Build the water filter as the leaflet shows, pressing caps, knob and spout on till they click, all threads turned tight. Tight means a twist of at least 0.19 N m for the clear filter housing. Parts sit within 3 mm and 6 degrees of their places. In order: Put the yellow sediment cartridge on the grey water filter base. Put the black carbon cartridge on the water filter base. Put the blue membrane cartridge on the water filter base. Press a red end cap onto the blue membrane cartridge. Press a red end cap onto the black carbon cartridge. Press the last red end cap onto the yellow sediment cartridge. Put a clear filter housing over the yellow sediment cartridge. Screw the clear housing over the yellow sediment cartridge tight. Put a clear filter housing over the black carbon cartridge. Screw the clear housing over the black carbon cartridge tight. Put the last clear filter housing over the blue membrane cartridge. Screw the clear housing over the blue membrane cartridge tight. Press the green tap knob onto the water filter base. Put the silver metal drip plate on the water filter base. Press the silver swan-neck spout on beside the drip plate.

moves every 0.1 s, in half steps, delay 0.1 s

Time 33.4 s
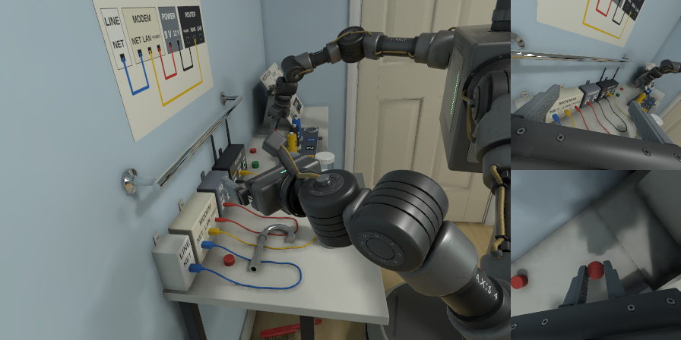C527 R508618584469593521556500583025e587534561 L492565379452514587586488549110e569597308

R536402457498490499500
R549418442498490499500
R559434430498490499500
R566448422501488498500
R569458417501488498500
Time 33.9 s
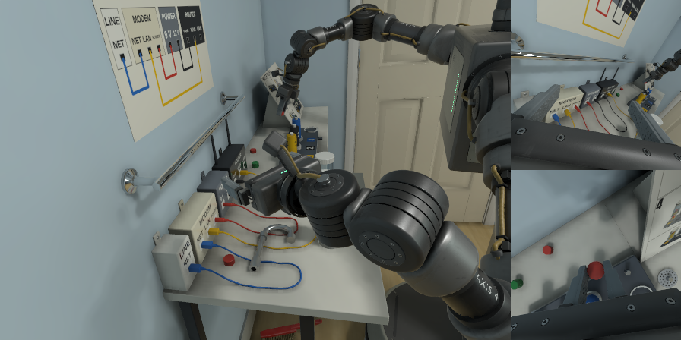C527 R520599570467593518549500587025e600518569 L492565379452514587586488549110e569597308

R570466415499490498500
R566478420498492499500
R549502442498494499500
R529522465
R513526485499498498500
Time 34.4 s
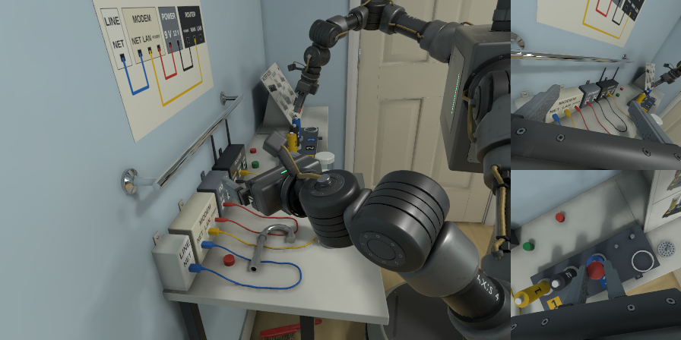C527 R533595554466593516543500590025e607514572 L492565378452514587586489549110e569597308

hold
hold
hold
R488502505
R476508511
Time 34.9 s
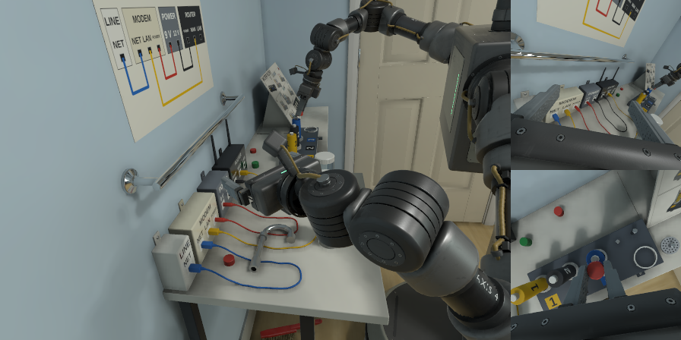C527 R533597554467593516543500590025e606515572 L492565378452514587586489549110e569597308

R478516510
R490520505
R500520500
R502518501
hold
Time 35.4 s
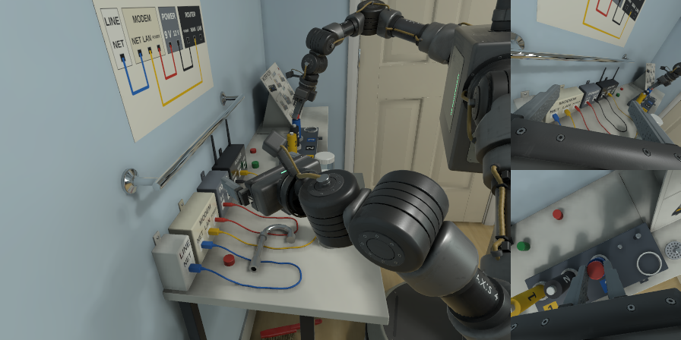C527 R530601555467593516543500590025e604518572 L492565378452514587586489549110e569597308

hold
R500506500
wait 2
R500512500
R500516500
R499522502
R498528501
hold
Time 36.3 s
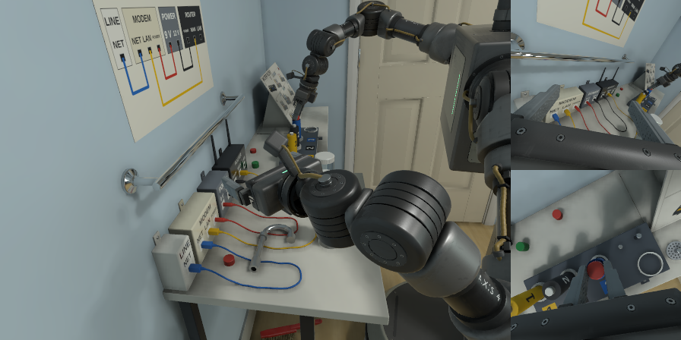C527 R530601555466592516543500590025e604519572 L492565378452514587586489549110e569597308

R498526501
R498516501e497498497
R500506500
R500496500
R500488500
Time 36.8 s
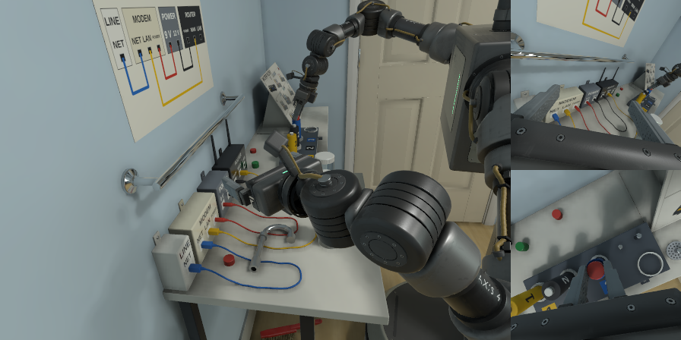C527 R530601555466593516543500590025e604517571 L492565378452514587586488549110e569597308

R500486500
hold
R501496498
hold
hold
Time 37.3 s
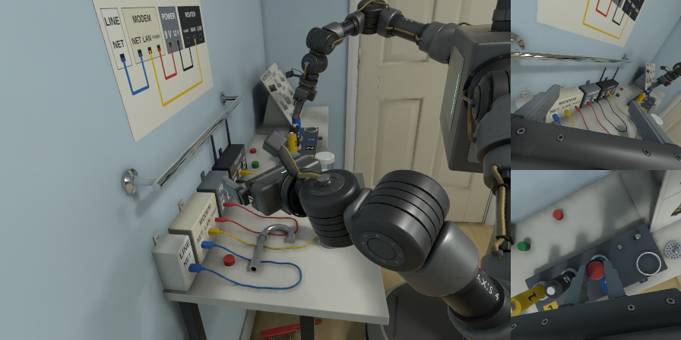C527 R530600555467593516543500590025e604516571 L492565379452514587586489549110e569597308

R501506498
R501512498500500500518
hold
hold
hold
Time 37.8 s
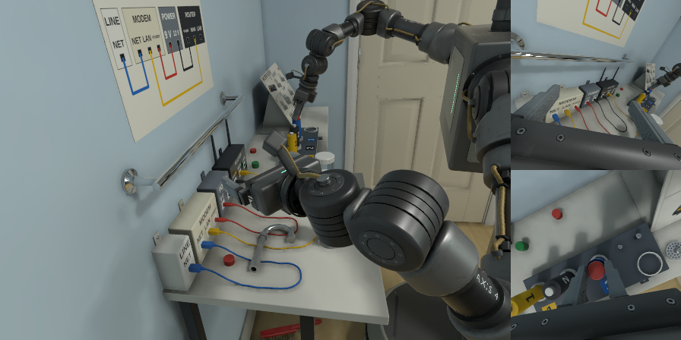C527 R530601555467593516543499591042e604517571 L492565379452514587586488549110e569597308

hold
hold
R501478502
R498452501
R485424500501500504500
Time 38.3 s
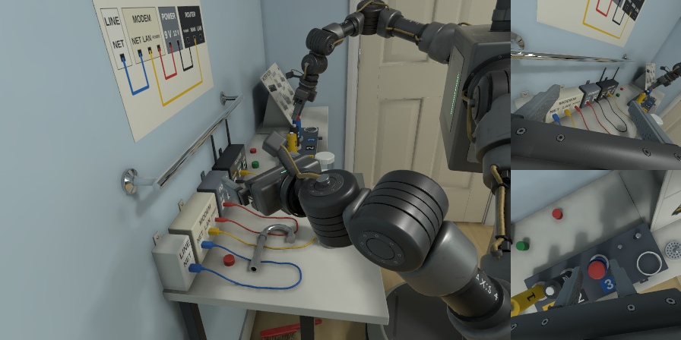C527 R530597555467593516543500590043e605515571 L491565379452514587586488549110e569597308

R470422497
R442460497503500505500
R418510496503500505500
R409552495505500506500
R411566496504500507503e435544459
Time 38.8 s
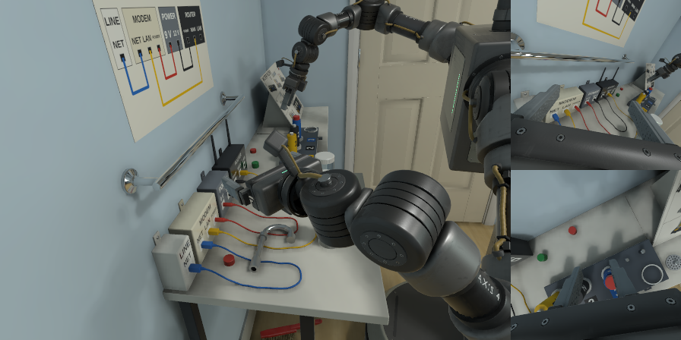C527 R515592554463591517542500591043e596514563 L492565378452514587586488549110e569597308

R418572496504500507500
R420572496503500509500
R418576494503500509500
R418578496504500507500
R422578495502500507500
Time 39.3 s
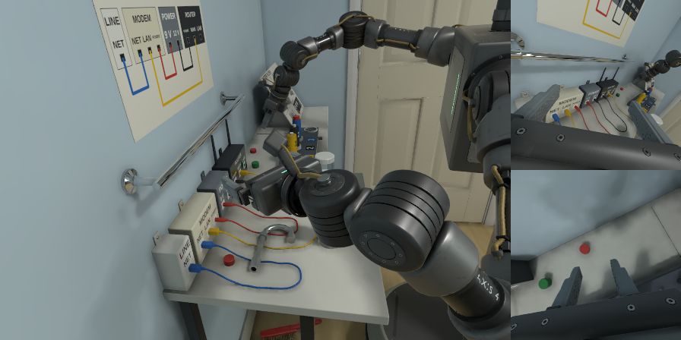C527 R495610553458589520543500591046e581529552 L492565379452514587586489549110e569597308

R428574495502500507500
R449564497503500505500
R469550499
R487528500501500502500
hold
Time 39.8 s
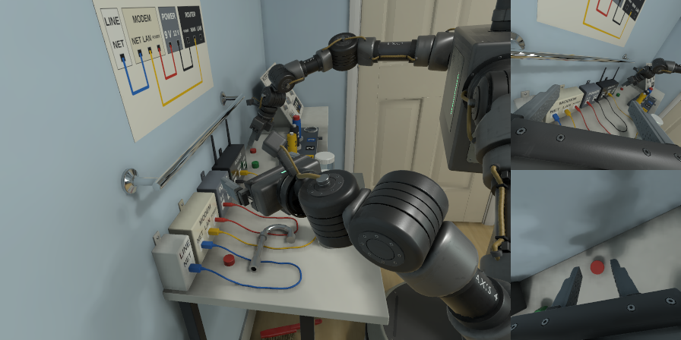C527 R484623552456587521542500591046e573542542 L491565378452514587586488549110e569597308

hold
hold
hold
R498518501
R498534501
R498544499
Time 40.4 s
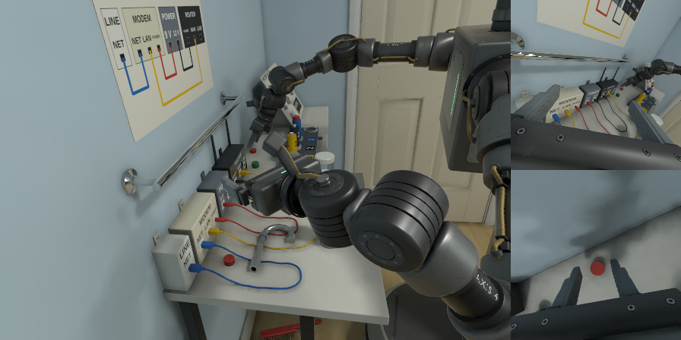C527 R484625552455587521543500591046e573545541 L492565378452514587586488549110e569597308

R499536502
R500522500
hold
hold
R500500500500500500468
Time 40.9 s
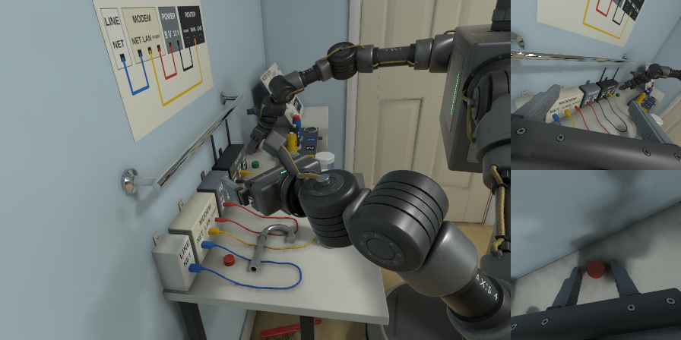C527 R484631552455587521542500591046e572548540 L492565379452514587586488549110e569597308

hold
hold
hold
hold
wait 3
R500472500
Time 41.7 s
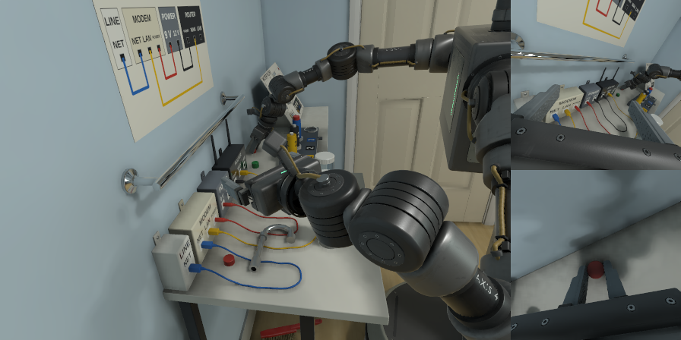C527 R483632552455587521542500591026e572548540 L492565379452514587586488549110e569597308

R502442499
R516408494500498500500
R536402486500494500500
R559404476500490500500e547404558
R579418468498490499500e555412561
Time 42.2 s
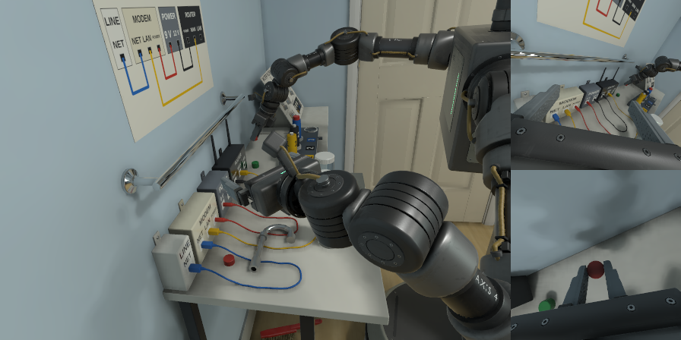C527 R489612549454586520539500592026e578532548 L492565378452514587586488549110e569597308

R595432462499490498500
R600440459499490498500
R603446456501488498500
R605452457501488498500
R605458457499490498500
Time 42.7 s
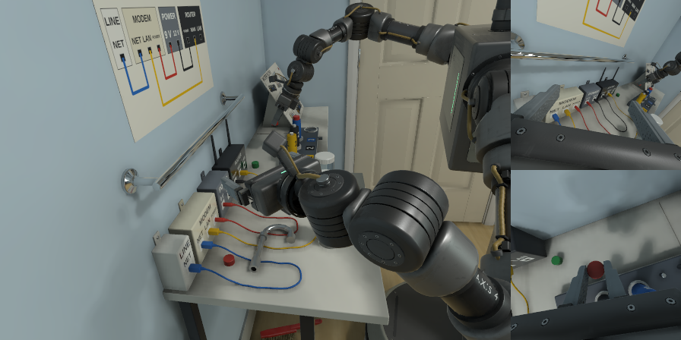C527 R513597540452587516531499595026e593517562 L492565379452514587586488549110e569597308

R601468457499492498500e550460528
R577494467499494498500e532478518
R548518481501496498500
R519524493
hold
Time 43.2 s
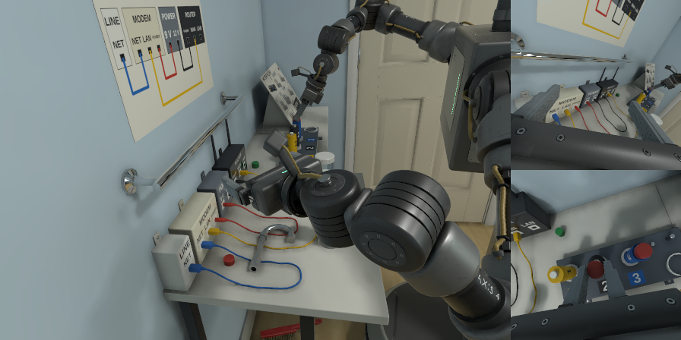C527 R529596533453587514526499596026e600513566 L492565378452514587586488549110e569597308

R500502500
hold
hold
hold
R486506504
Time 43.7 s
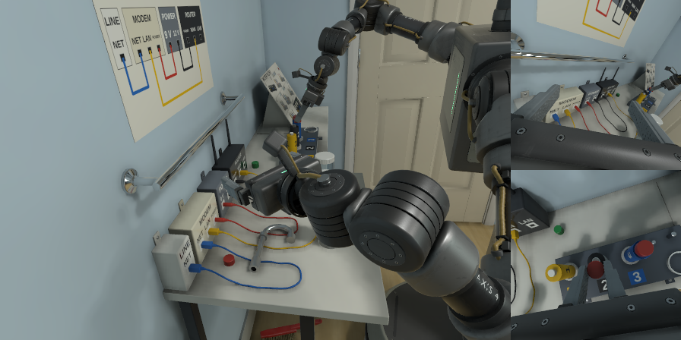C527 R529596533453587513526499596026e600513566 L492565379452514587586489549110e569597308

R477510508
R479516506
R491520503
R500520500
R502518501
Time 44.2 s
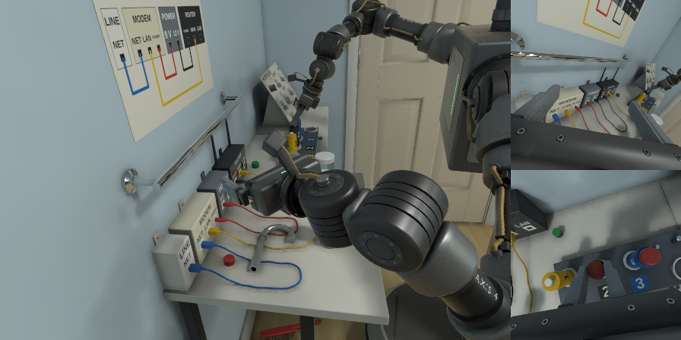C527 R526600534453587514526499596026e597516566 L492565379452514587586488549110e569597308

R502512501
hold
hold
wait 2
R500518500
R500526500
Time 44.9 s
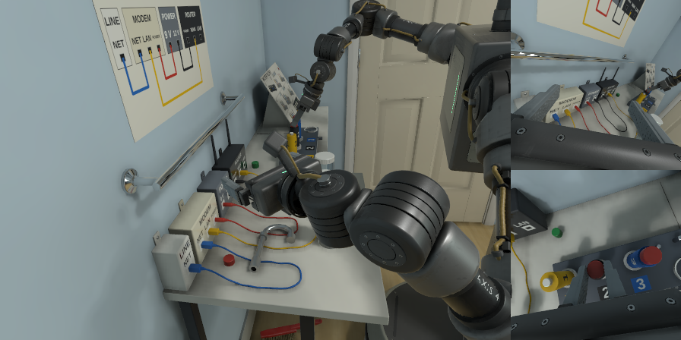C527 R526601534452587514527500596026e597517566 L492565378452514587586488549110e569597308

R499526502
R499524502
R499514502497498495500
R500504500
R500494500
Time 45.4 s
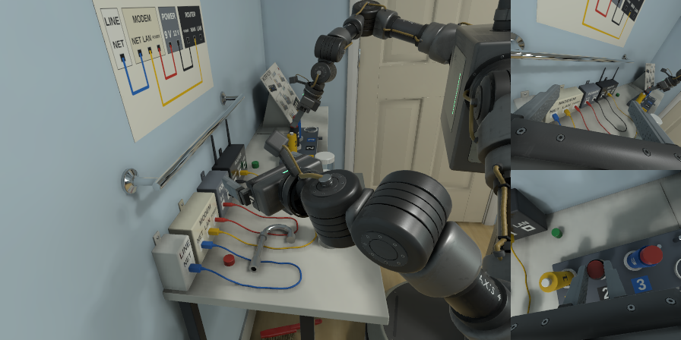C527 R526601534451586513526500596026e598517566 L492565378452514587586489549110e569597308

R500488500
R500486500
hold
hold
hold
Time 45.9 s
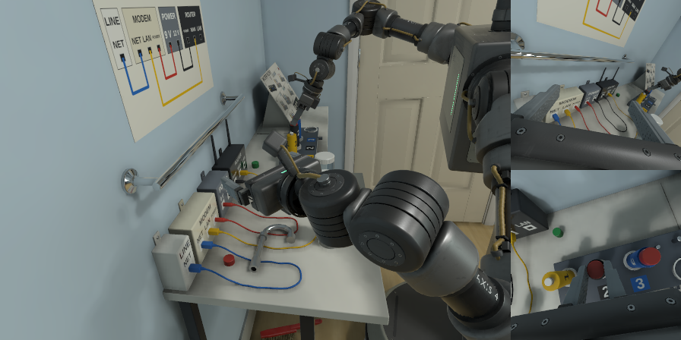C527 R526599534452587513526500597026e598516566 L492565378452514587586489549110e569597308

R502506501
R502510501500500500517
R500510500
hold
hold
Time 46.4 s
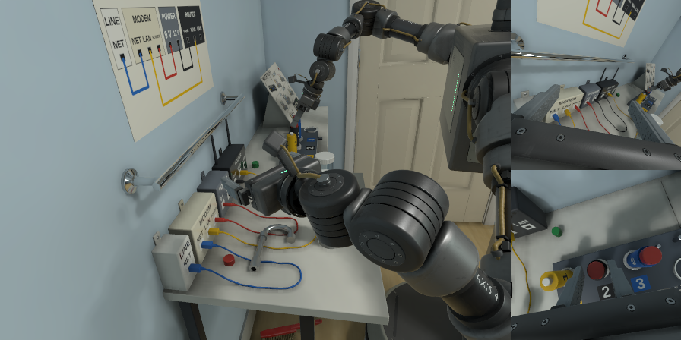C527 R526601534453587513526500597043e598517566 L492565379452514587586489549110e569597308

hold
hold
hold
hold
hold
R504474501500502500503 L492520506493492496495
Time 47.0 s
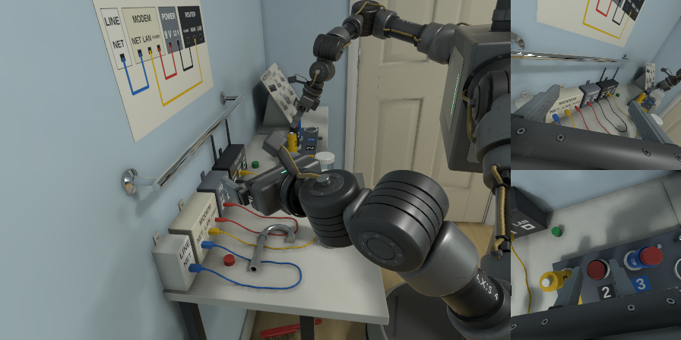C527 R526601534453587513526500597043e598517566 L492565379452514587586488549110e569597308

R511450505499504498513e514460494 L482542511483486493489
R539440522498512493500 L474558515476478489500
R573450543495518488515 L473560515475476486494
R596464556494522486500 L474558515474474484500
R602472562493522483510 L476556516474474482494
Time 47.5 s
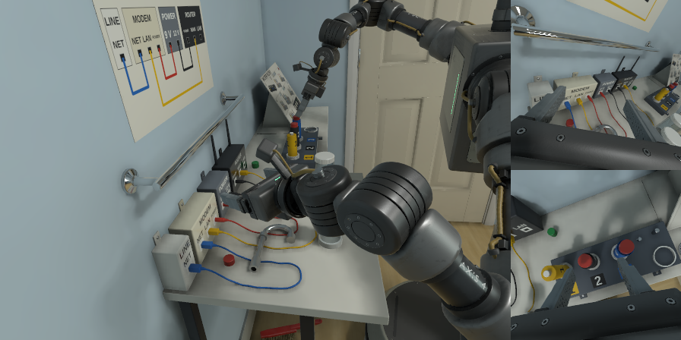C527 R537589541460590515536500593068e608508570 L486578382441533574576490565093e567593307

R602478562493522483500 L478556512475474480500
R597482559494522486500e581476531 L478556510477474480494
R580492545495516488500e566480522 L479554508477474478500
R557502532 L482552511477474478493
R528506517499504496500 L481550509478474477500
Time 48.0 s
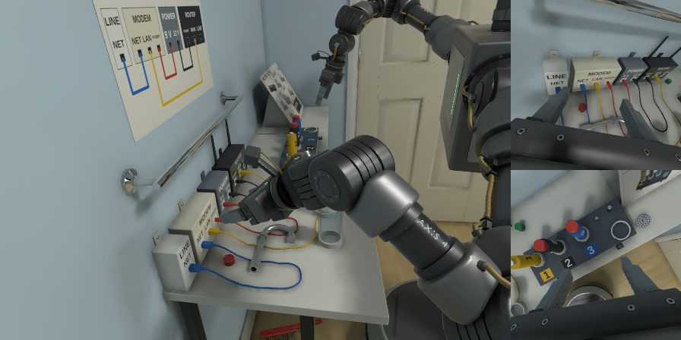C527 R558586553471594516549500587078e625504577 L480591385435557551558493581074e556579305

R508506509501502498503 L483552507480474475494e429444529
R499502502 L482554505483472474500e425466546
L483554507483474474494e423476560
L486548512485476474500e425462561
L487546515485478474494e432442552
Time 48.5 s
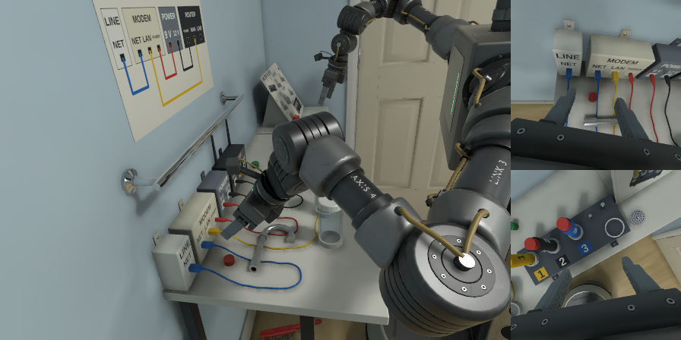C527 R559586554472595517550499587081e625505578 L476603387441576527537495593062e538569315

L486550510485476473500e439436550
L486554512488476471493e443442556
L484560512488474469500e445454565
L483560514490474472500e448464568
L485556514492478477500e461482561
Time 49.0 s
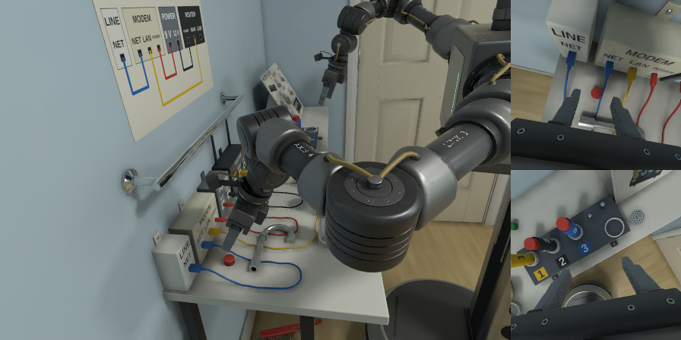C527 R559587554472595517550500587081e625505578 L472617390457590508516498599049e524556330

L488550513494486484500e471488546
L493532508497492491500
L498516501499498496497
L500500500500500500497
L502500499500500500497
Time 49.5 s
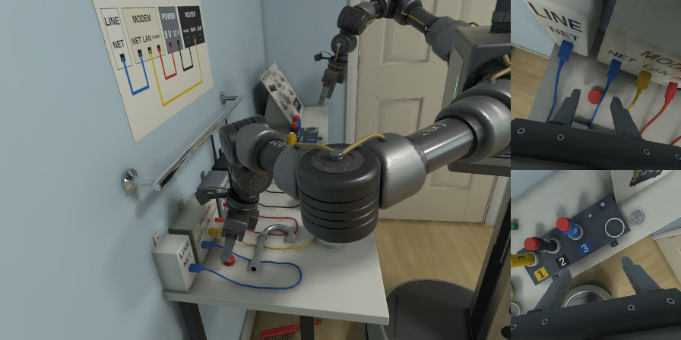C527 R559587554472595516550500587081e625505578 L470624391464593503509500600047e520555336

L502500501
hold
hold
hold
L500516500e500498500
L499534502
